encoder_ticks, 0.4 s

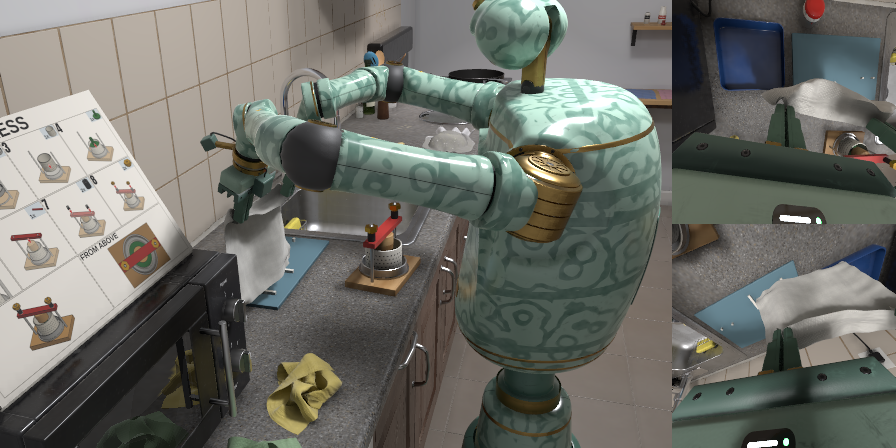R joints 102 30 -90 104 110 -107 -55, 511 -114 260, 38 -3 -93, 29 95 8, 2. L joints 110 21 -104 85 117 -74 66, 560 38 262, 32 -24 -92, -35 -93 12, 2. Torso joints 427. Base. Camera 128 1126 726, 20 -90 -39, -98 -21 -4
3211,2393,1022,3227,3304,836,1422,2,3304,2287,868,3018,3375,1204,2796,2,427,0,0,2048

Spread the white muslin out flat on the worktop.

3211,2393,1022,3227,3303,836,1422,4,3304,2287,868,3018,3375,1204,2796,0,427,0,0,2048
